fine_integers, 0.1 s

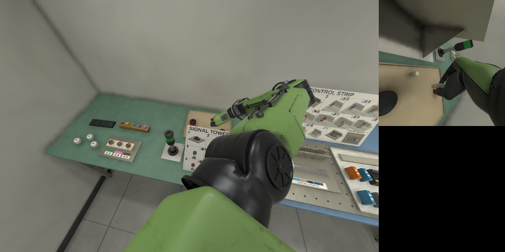R 279 -552 124, 51 -17 -84, 32 95 1, 4, tips 15 34 123, 16 60 124, 7 45 63, -10 43 55. Base. Head -52 54. Camera 95 -58 788, 36 -46 -81, -79 -61 0
27893,-55236,12370,4265,25423,-1093,362,1539,3356,12321,1569,5979,12439,668,4458,6286,-998,4296,5539,0,0,0,-9085,9424

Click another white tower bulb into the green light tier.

27768,-55133,14851,4349,25369,-1285,0,1727,4867,11804,1775,4563,11930,663,4466,6287,-996,4300,5531,1,-1,0,-9062,9419
